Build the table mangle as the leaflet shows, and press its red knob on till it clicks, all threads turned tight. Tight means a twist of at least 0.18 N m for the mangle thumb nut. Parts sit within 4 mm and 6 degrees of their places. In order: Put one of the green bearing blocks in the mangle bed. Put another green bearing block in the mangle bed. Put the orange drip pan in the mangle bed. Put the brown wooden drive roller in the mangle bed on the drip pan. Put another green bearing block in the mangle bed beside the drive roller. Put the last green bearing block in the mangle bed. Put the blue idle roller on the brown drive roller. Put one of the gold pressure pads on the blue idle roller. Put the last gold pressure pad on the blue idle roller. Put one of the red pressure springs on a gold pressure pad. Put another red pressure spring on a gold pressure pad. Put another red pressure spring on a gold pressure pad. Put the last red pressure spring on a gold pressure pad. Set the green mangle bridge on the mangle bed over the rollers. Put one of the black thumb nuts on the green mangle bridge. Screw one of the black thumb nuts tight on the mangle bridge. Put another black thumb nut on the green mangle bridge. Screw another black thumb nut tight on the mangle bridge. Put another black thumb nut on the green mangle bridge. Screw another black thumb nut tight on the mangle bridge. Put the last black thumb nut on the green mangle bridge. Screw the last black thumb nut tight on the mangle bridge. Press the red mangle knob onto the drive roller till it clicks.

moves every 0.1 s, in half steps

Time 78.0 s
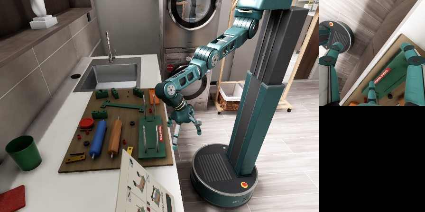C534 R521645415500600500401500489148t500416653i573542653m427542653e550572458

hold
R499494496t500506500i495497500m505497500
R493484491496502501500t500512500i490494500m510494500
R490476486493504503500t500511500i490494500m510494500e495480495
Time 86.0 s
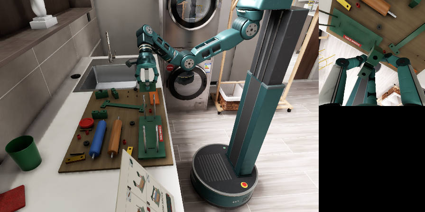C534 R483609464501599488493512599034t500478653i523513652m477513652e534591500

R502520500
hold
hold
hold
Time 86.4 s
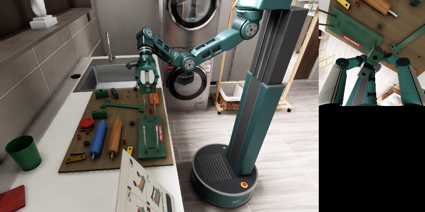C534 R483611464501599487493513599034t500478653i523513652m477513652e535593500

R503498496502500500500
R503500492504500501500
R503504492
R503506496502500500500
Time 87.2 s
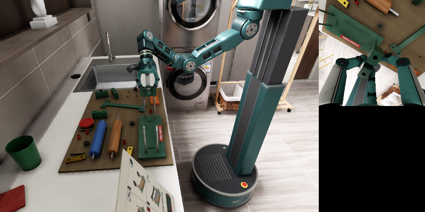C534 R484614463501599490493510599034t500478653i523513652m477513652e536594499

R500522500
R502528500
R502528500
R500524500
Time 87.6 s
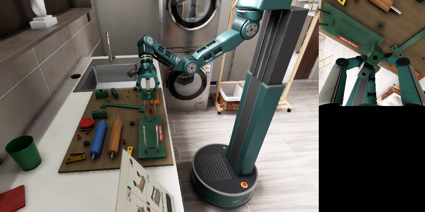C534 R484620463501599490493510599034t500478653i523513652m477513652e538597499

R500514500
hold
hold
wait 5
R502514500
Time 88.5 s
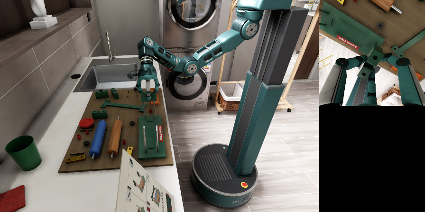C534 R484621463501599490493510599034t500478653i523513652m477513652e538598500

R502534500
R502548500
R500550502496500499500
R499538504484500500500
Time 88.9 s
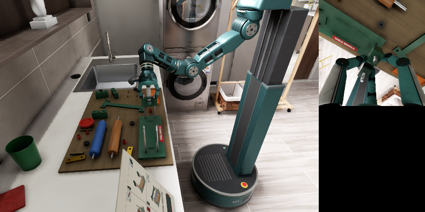C534 R484630463501599489493511599034t500478653i523513652m477513652e541602500

R499524506474500500500
R499518506470500499500
R501524506474500498500t500505499i498499501m502499500
R502542502484500498500t500509498i497498502m503499501
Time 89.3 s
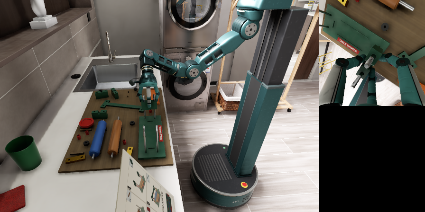C534 R484635464502595470494530595034t500476654i523513652m477513652e543607507

R500554500t500513496
R500556498t500518493i496498501m504498501
R500554498t500522490i495497499
R500546498t500526487i495497497m504498499
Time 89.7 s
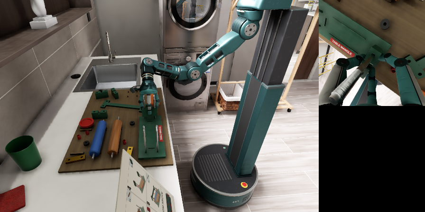C534 R484646464502595468494532595034t500475655i523513654m477513654e546610508

R500536498
R500522498
Rt500508496i499499498m501499497
Rt500512494i498499497
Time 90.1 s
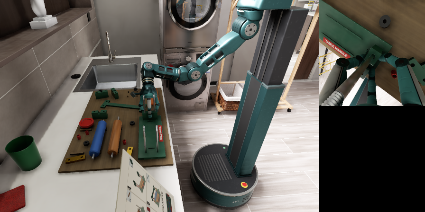C534 R484651464502595469494532595035t500476654i523513653m477513653e546611507

Rt500515492i497498497m502499496
Rt500513494i497498499m502499498
Rt500504499i499499500m501499500
Rt500499501i500500501m500500502
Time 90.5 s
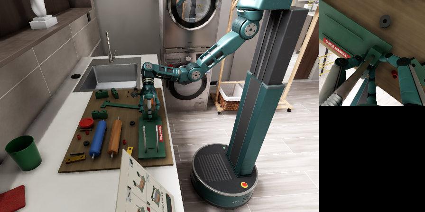C534 R484652464502595468494532595036t500475654i524514652m476514651e547611508

Rt500498501i501501501m499500502
Rt500498500i502501501m498501501
Rt500498499i503501500m498501500
Rt500494499i505503500m495503500
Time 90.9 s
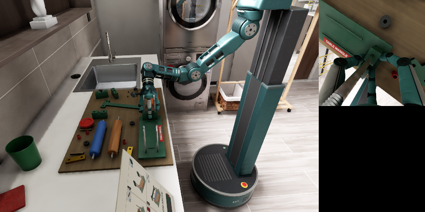C534 R484651464502595468494532594042t500472654i526515652m474515653e546611508

Ri505503500m495503500
Rt500497499i502501500m497502500
Rt500500499i499500500m501500500
R500498500i498499500m502499500
R500482500t500501500
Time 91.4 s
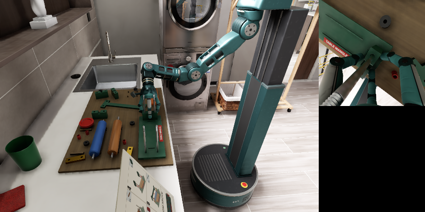C534 R484651464502595468494532594048t500468652i528516653m472516653e546611508

R500462500
R500440500
R500428500502500500500
R503430496520500501500
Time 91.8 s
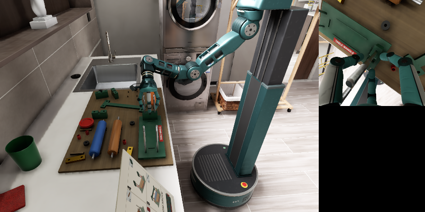C534 R484640464502595468494532595046t500469653i528516653m473516653e545609507

R501434492538500502500
R501424492534500501500
R501414496520500501500
R500418500
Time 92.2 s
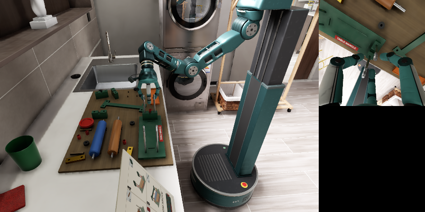C534 R484624463500599489493511599046t500469653i527516653m473516653e539600500

R500432502
R502460502
hold
hold
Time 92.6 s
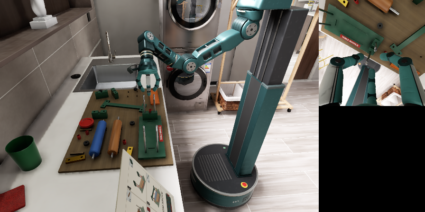C534 R484615463500599490493510599046t500469653i527516653m473516653e537595499

hold
hold
R500500502
hold
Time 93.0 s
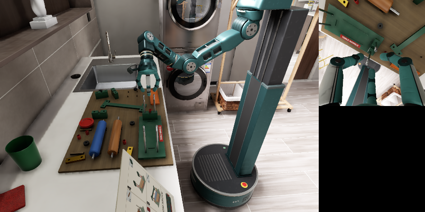C534 R484615463501599490493510599046t500469653i527516653m473516653e537595499

R498502502
hold
hold
hold
R500498500
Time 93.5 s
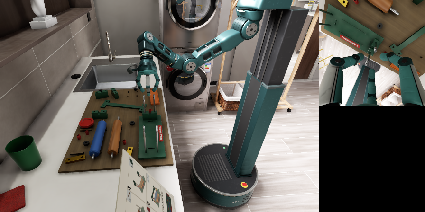C534 R484615463501599490493510599046t500469653i527516653m473516653e537595499

R500490500e500492500
R502478500e500478500
R502464500e500464500
R500454500e498454500
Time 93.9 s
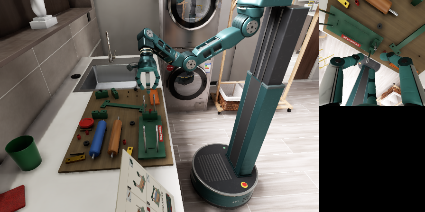C534 R484610463501599490493510599046t500469653i527516653m473516653e536591499

R500446500e496450499
R500450500e498454500
R500458500e500458500
R500460500e500458500
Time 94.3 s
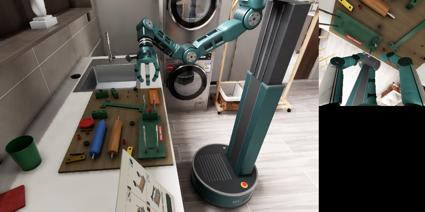C534 R484600463501599490493510599046t500469653i527516653m473516653e536581499

R500456500e500456500
R500458500e500458500
R500458500e500458500
R500460500e500458500
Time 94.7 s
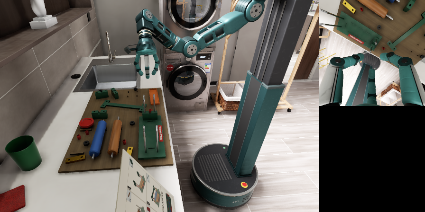C534 R484591463501599490493510599046t500469653i527516653m473516653e536572499

R500464500e502460500
R500478500e504472501
hold
hold
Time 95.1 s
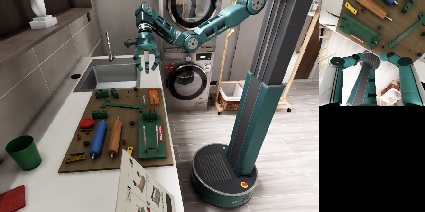C534 R484586463501599490493510599046t500469653i527516653m473516653e537566499

hold
hold
hold
B500500497
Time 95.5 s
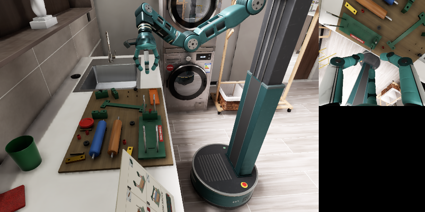C534 R484586463501599490493510599046t500469653i527516653m473516653e537566499

B500500487
B500500474
R499500504 B500500471
B500500482
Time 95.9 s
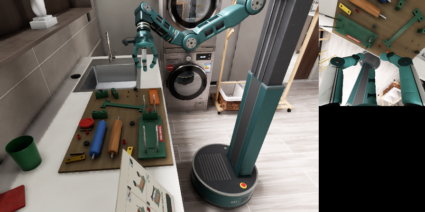C534 R481586472500599490499510599046t500469653i527516653m473516653e536566505

R500500500
hold
hold
hold
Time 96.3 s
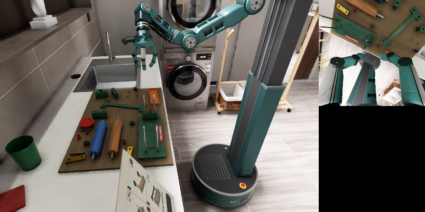C534 R480586473500599490500510599046t500469653i527516653m473516653e535566506

R500498502
hold
hold
hold
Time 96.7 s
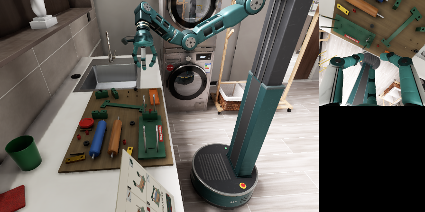C534 R480586474500599489500511599046t500469653i527516653m473516653e535566506

hold
hold
B506500500
B517500500
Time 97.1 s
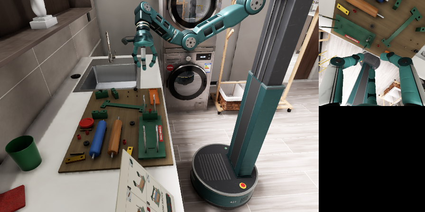C534 R480585473500599490500510599046t500469653i527516653m473516653e535566506

B532500500
B544500500
B554500500
B560500501
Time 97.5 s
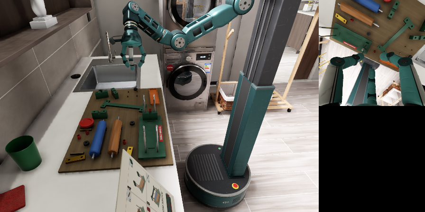C534 R463585473499599490500510599046t500469653i527516653m473516653e518566505

B562500501
B559500501
B553500500
B543500500
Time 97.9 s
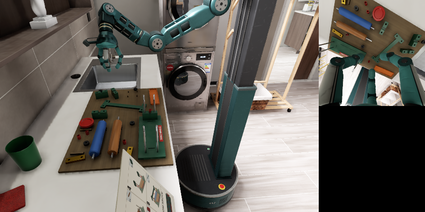C534 R437586471500599490500510599046t500469653i527516653m473516653e492566504

B531500500
B517500500
hold
hold
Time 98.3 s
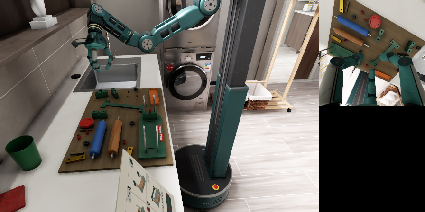C534 R427586471500599490500510599046t500469653i527516653m473516653e483566503

hold
hold
hold
hold
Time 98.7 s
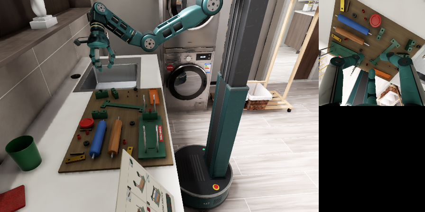C534 R430585471500599490500510599046t500469653i527516653m473516653e484566503

R489504515498510500500t500497500i503501500m497502500
R485508531498522500500
R479528550496534498500t500497500m498501500
R472550564496540498500
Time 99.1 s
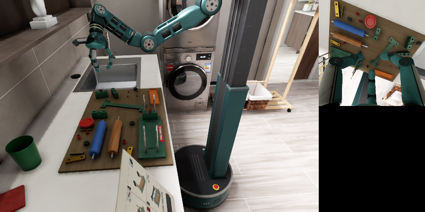C534 R426588476499599488514512598052t500466653i530517653m470517653e485568507

R469574582496546498500
R470588590496552498500
R477594596498552498500
R487594599500550500500
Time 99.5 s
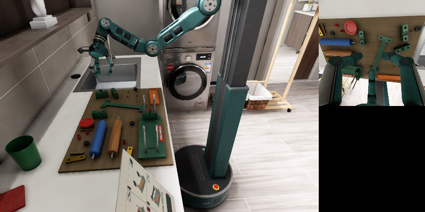C534 R420606495497599486549514586053t500465653i530517653m470517653e491578517

R497594600502548502500
R503594597502546502500
R510592593502542502500
R514590588504538500500
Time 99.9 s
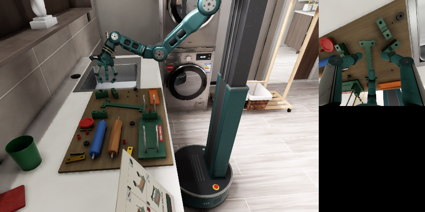C534 R420626516492599488575514565053t500465653i530517653m470517653e501588524

R515580574506532501500
R515566556504524502500
R513550535504516502500
R510538521504508500500
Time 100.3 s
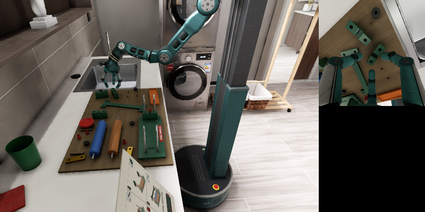C534 R423641529490599493585513550053t500465653i530517653m470517653e508593527

R505520510502504500500
hold
hold
hold
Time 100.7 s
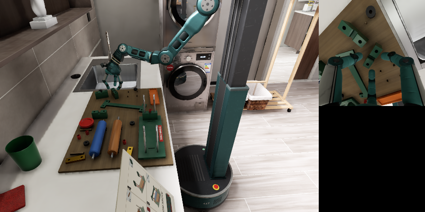C534 R424643530489599494586512549053t500465653i530517653m470517653e509594527

hold
hold
R500500496
hold
hold
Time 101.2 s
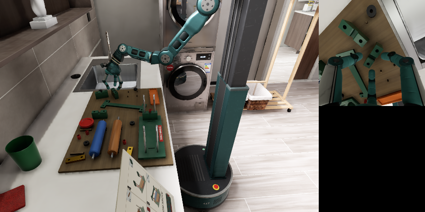C534 R424644530489599494586512549053t500465653i530517653m470517653e509594527

R500498500
hold
hold
R504516502
R508532503500502500500
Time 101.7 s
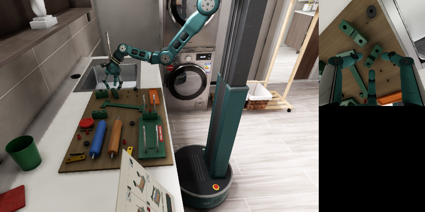C534 R424644530489599494586512549053t500465653i530517653m470517653e509594527

R508542503
R502544502
R500538502
R500524500
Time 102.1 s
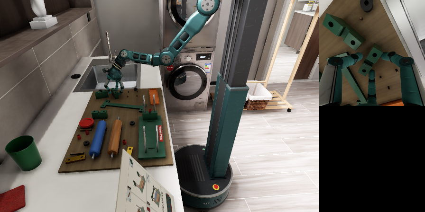C534 R425653530490599494587512548053t500465653i530517653m470517653e510595527

R500512500
hold
hold
hold
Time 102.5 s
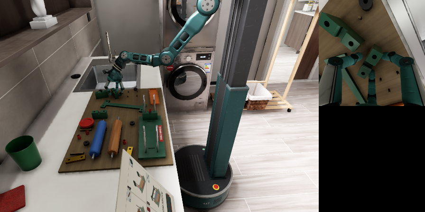C534 R425655530489599494587512548053t500465653i530517653m470517653e510595527

Rt500515500i492495500m508495500
hold
hold
Rt500508499
